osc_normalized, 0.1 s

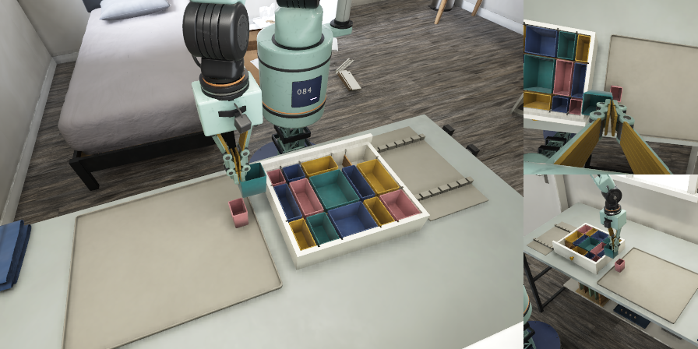R 568 -389 178, 1 -2 -100, -1 -100 2, 2. Camera 1055 -462 713, -64 18 -75, 32 95 -5

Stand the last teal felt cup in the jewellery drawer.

[-0.018, 0.170, -0.002, 0.003, -0.001, -0.007, 1.00]
